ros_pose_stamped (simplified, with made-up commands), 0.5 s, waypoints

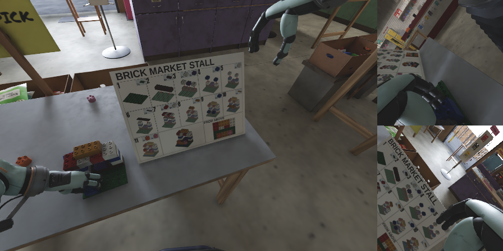R 520 -197 1122, 0 0 -100, 91 42 0, 52, tips 13 7 104, 18 71 105, 3 71 105. L 366 260 809, 12 -7 -99, -28 96 -10, 26, tips 13 -19 104, 17 -57 105, 3 -58 105. Base. Camera 199 -6 1272, 64 -6 -76, -7 -100 2
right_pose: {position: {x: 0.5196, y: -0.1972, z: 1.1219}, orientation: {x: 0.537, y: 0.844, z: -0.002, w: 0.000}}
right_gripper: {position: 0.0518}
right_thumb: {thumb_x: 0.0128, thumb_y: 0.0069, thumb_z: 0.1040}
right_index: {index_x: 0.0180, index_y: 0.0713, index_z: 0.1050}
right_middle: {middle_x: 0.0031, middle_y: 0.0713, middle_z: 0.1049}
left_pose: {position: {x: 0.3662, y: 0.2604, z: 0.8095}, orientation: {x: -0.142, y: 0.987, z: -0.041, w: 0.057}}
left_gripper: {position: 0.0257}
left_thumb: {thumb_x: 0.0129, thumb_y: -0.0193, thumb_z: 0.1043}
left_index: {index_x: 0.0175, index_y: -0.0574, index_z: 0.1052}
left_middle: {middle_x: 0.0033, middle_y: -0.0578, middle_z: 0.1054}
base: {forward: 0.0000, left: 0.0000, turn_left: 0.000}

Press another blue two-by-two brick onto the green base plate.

right_pose: {position: {x: 0.5197, y: -0.1975, z: 1.1218}, orientation: {x: 0.537, y: 0.844, z: -0.002, w: 0.000}}
right_gripper: {position: 0.0519}
right_thumb: {thumb_x: 0.0127, thumb_y: 0.0076, thumb_z: 0.1039}
right_index: {index_x: 0.0180, index_y: 0.0714, index_z: 0.1050}
right_middle: {middle_x: 0.0030, middle_y: 0.0715, middle_z: 0.1050}
left_pose: {position: {x: 0.3696, y: 0.2591, z: 0.7992}, orientation: {x: -0.143, y: 0.990, z: -0.005, w: 0.005}}
left_gripper: {position: 0.0111}
left_thumb: {thumb_x: 0.0149, thumb_y: -0.0464, thumb_z: 0.0953}
left_index: {index_x: 0.0176, index_y: -0.0405, index_z: 0.1000}
left_middle: {middle_x: 0.0037, middle_y: -0.0481, middle_z: 0.1019}
base: {forward: -0.0001, left: -0.0001, turn_left: 0.000}
